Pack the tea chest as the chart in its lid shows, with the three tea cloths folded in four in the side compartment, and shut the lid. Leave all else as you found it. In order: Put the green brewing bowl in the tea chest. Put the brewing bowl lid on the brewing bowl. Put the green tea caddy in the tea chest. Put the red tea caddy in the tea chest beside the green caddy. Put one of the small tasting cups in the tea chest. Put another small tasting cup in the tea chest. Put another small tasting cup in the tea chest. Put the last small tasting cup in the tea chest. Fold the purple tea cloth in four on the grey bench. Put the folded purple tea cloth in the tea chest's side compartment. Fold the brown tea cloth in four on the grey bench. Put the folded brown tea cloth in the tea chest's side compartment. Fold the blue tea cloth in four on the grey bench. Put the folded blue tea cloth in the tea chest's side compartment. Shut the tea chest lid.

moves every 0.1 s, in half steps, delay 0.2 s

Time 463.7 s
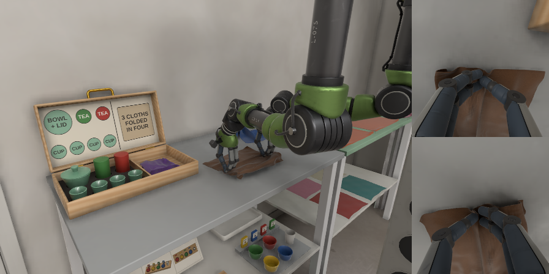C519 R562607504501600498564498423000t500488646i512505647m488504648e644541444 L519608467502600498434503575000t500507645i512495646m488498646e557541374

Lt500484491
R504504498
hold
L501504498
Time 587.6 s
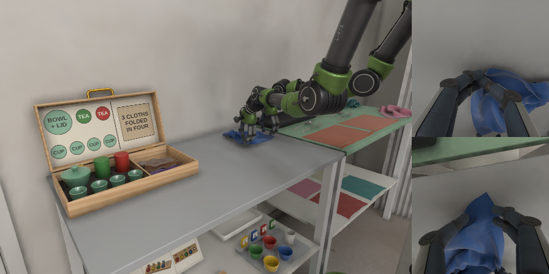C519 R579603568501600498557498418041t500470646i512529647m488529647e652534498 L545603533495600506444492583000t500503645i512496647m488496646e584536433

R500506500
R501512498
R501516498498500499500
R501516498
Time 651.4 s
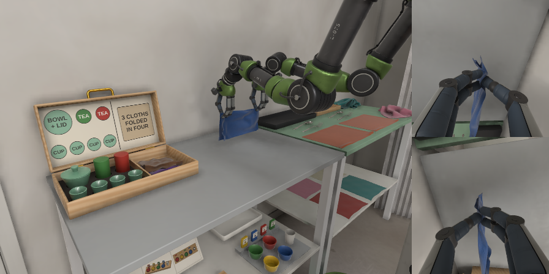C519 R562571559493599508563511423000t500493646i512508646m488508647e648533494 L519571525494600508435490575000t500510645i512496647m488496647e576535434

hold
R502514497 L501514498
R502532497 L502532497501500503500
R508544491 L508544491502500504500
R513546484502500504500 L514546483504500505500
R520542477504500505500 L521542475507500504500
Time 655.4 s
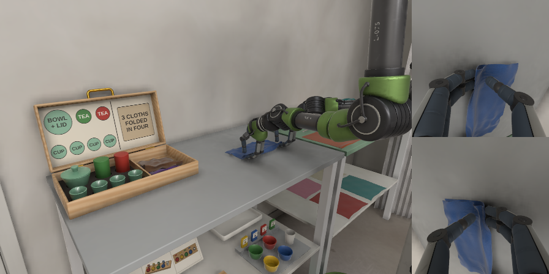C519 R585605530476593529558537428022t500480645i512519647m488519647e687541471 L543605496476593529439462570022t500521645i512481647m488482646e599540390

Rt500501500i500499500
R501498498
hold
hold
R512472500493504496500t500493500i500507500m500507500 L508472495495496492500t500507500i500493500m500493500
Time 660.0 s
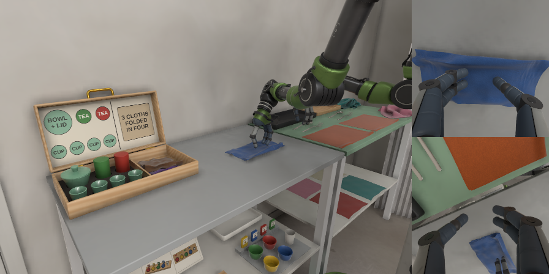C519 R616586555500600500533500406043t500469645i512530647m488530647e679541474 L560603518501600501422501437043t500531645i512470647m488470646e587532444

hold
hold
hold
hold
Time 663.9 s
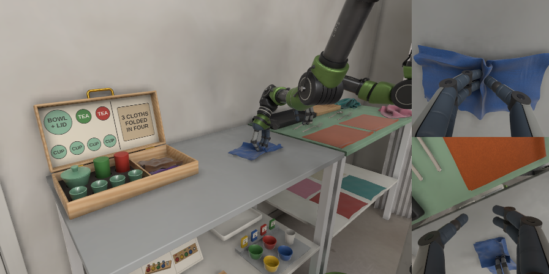C519 R616586555500600500533500406043t500469645i512530647m488530647e679541475 L560607518501600502422502437002t500516646i512496647m488496648e587531445

Lt500474487i500518489m500518489
Lt500476488i500518490
hold
hold
hold
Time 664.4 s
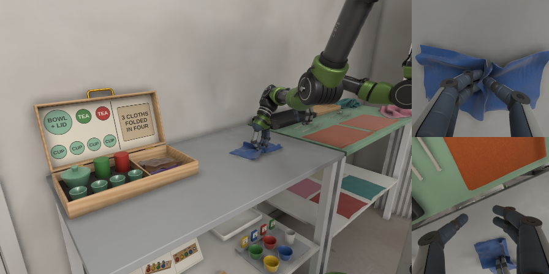C519 R616586555500600500533500406043t500469645i512530647m488530647e679541475 L560607518501600502422502437000t500512644i512497646m488498646e587531445

hold
hold
L501506496
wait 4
L501504496
hold
hold
L501506496
hold
hold
L499494494
L499482494
L499472494
L498464496
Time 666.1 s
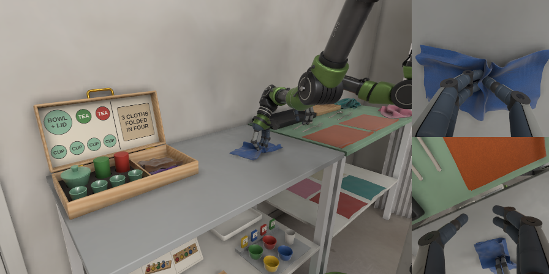C519 R616586555500600500533500406043t500469645i512530647m488530647e679541475 L560607518501600502422502437000t500512644i512497646m488498646e587531445

L499462494498500499500
L498460496
L498460496
L498462499
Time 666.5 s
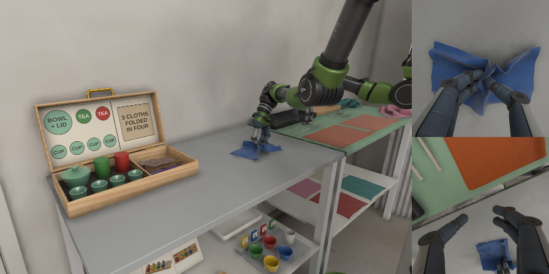C519 R616586555500600500533500406043t500469645i512530647m488530647e679541474 L559602518501600501422502437000t500511644i512497646m488498646e587532444

L498462499
L498464499
L499474497
hold
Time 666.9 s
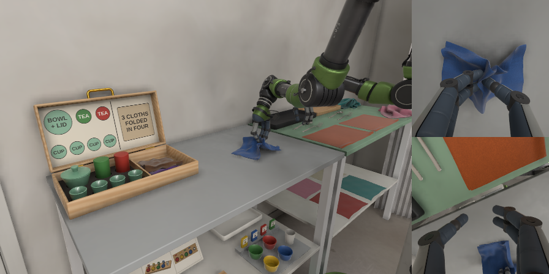C519 R616586555500600500533500406043t500469645i512530647m488530647e679541474 L559597518501600501422502437000t500511644i512497646m488498646e587532443

L499494497
hold
hold
hold
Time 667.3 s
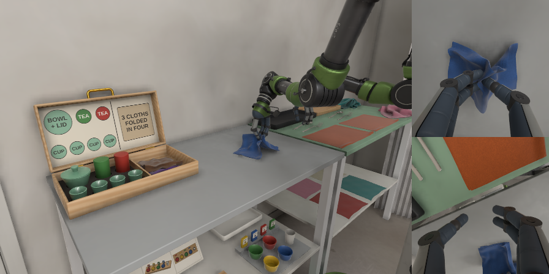C519 R616586555500600500533500406043t500469645i512530647m488530647e679541474 L559593518501600501422502437000t500511644i512497646m488498646e587532443

L501478498502506504500
L500456500506512509500
L500438500510518511500
L499434502510520514500
L499432502510520514500
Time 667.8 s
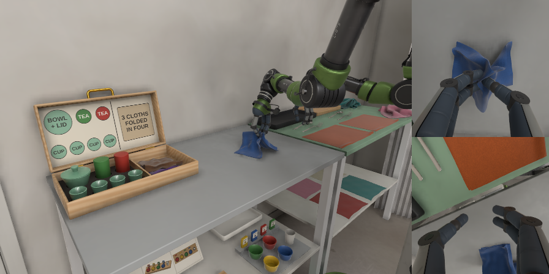C519 R616586555500600500533500406043t500469645i512530647m488530647e679541474 L559590518499600502420501440000t500511644i512497646m488498646e587533442

L498434503510522514500
L496436507508524513500
L495438511507528512500
L495446516503530509500
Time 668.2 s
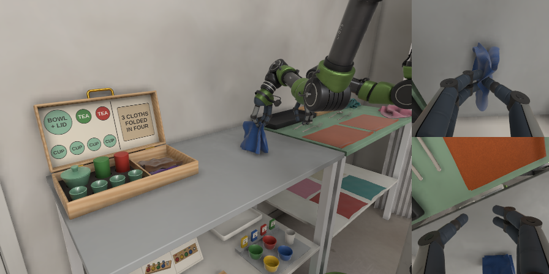C519 R616586555500600500533500406043t500469645i512530647m488530647e679541474 L558579519492599509414498450000t500511644i512497646m488498646e589535438

L494454520500532507500
L492458523498534506500
L491462525498534506500t500480490
L491464525498536506500
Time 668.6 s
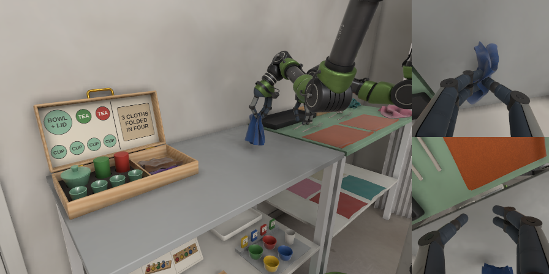C519 R616586555500600500533500406043t500469645i512530647m488530647e679541475 L557571522489599512407494465000t500511644i512497646m488498646e589535437

L491466525498536506500
L491468525498536506500
L491472525498534506500
L491480525498534506500
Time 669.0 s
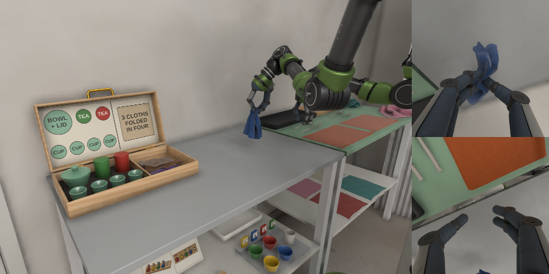C519 R616586555500600500533500406043t500469645i512530647m488530647e679541475 L555565526489599513402491484000t500511644i512497646m488498646e589534439

L494486524497534505500
L494490524497534505500
L494490524497536505500
L493492526497536505500
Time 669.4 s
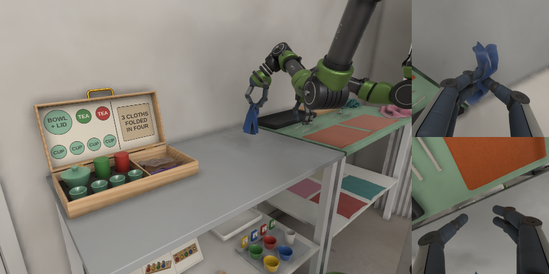C519 R616586555500600500533500406043t500469645i512530647m488530647e679541474 L554562531489598513401488503000t500511644i512497646m488498646e589534440

L493490526497534505500
L493492526498534503500
L493492526498534506500
L494492524497536505500
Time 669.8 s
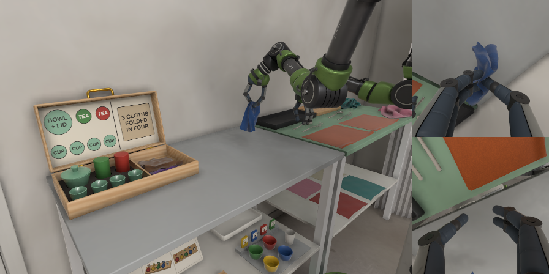C519 R616586555500600500533500406043t500469645i512530647m488530647e679541474 L553561535489599513404486523000t500511644i512497646m488498646e588533442

L494492524497536505500
L494492524497534505500
L493492526498534506500
L493492526498534506500
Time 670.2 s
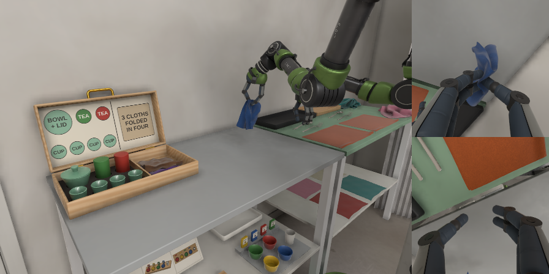C519 R616586555500600500533500406043t500469645i512530647m488530647e679541474 L552560540489599513410484541000t500511644i512497646m488498646e587533443

L494492524498536503500
L495494523498536503500
L496496521497534505500
L496498521497534505500
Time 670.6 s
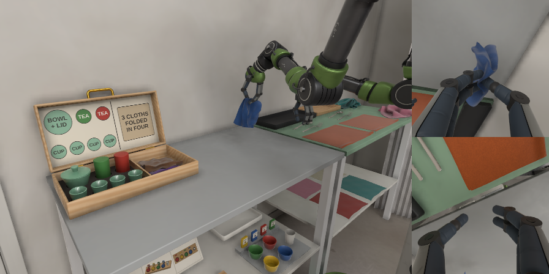C519 R616586555500600500533500406043t500469645i512530647m488530647e679541474 L550559545489598513422483560000t500510644i512497646m488498646e586532445

L496498521497534505500
L496498521497534505500
L496498521497536505500m500516491
L496498521497536505500
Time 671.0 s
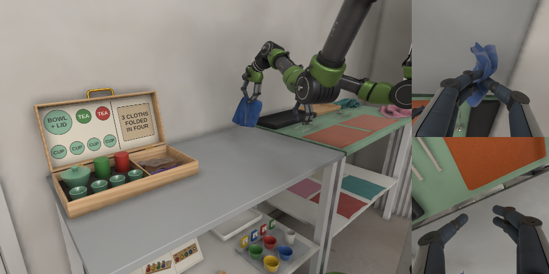C519 R616586555500600500533500406043t500469645i512530647m488530647e679541474 L550559549489598513435483574000t500510644i512497646m488498646e585531447

L497498519498534503500
L498498513
L498498506501512503500
hold
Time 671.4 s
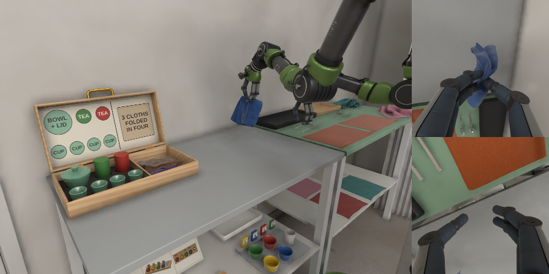C519 R616586555500600500533500406043t500469645i512530647m488530647e679541474 L549559552489598513450483585000t500510644i512497646m488498646e583530448

L498498499502502501500
L501498498
hold
hold
hold
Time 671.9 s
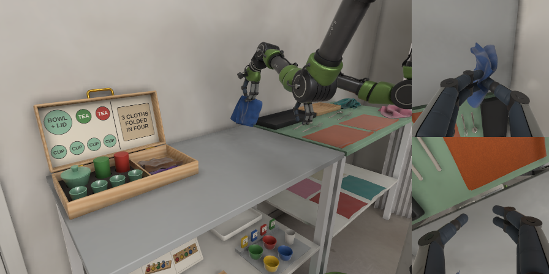C519 R616586555500600500533500406043t500469645i512530647m488530647e679541474 L549559553489598514452482586000t500510644i512497646m488498646e583530448

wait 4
R487484508502498504500 L499498497499498497500
R474468519502494508500 L499498497501496496500
R463456528501490513500 L499498497503492495500
R458452532500490514500 L499498497504492493500
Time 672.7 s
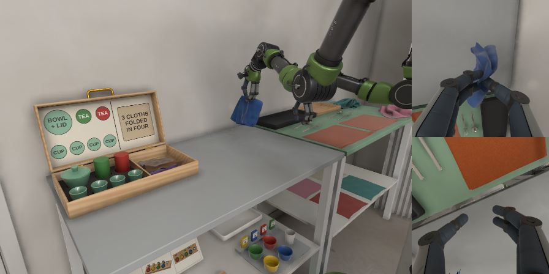C519 R615585556499600500533501406043t500469645i512530647m488530647e679541475 L549559553489598514452482586000t500510644i512497646m488498646e583530448

R458450532500490514500 L499498497504492493500
R455448533501490513500 L501498496504492493500
R456450531501488513500 L501498496503492495500
R454452530500488514500 L501500496503492495500
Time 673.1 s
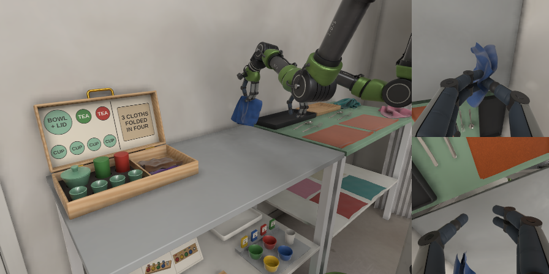C519 R608578561491600500538503408043t500469645i512530647m488530647e675541479 L549559553492598516447483583000t500510644i512497646m488498646e583530448

R451456528500490514500 L499498497504490493500
R446458524500490514500 L499500497504490493500
R441460521501490513500 L499498497504490493500
R439464517501490513500 L499498494504492493500
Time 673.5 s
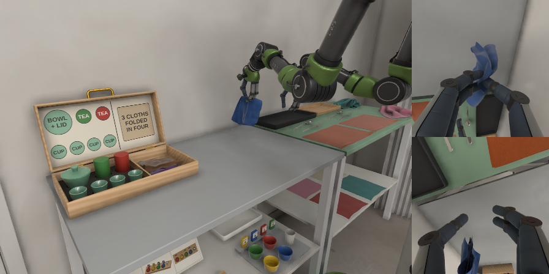C519 R600571566484599499544506410043t500469645i512530647m488530647e670540485 L549559553494598517443483580000t500510644i512497646m488498646e583530448

R436468513501490513500 L499498494504492493500
R435470512502490511500 L501498496503492495500
R434472510502490511500 L499498497503490495500
R433472511501490510500 L499498497504490493500
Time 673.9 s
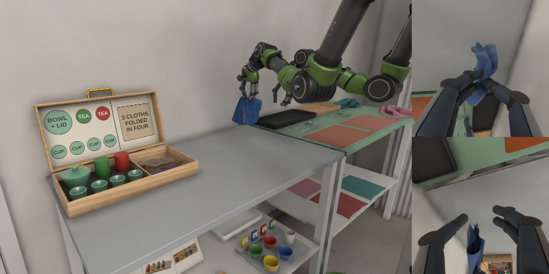C519 R589565570477597499549510413043t500469645i512530647m488530647e664538492 L549559552497598519438483576000t500510644i512497646m488498646e582530447

R433472511500492512500 L499498497504490493500
R437474512500492512500 L499498497504492493500
R455480507501494510500
hold
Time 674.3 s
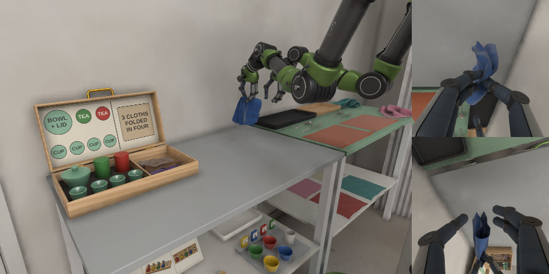C519 R579561572472596498552513415043t500469645i512530647m488530647e659536496 L549559552499598521434484573000t500510644i512497646m488498646e582530447

hold
hold
hold
hold
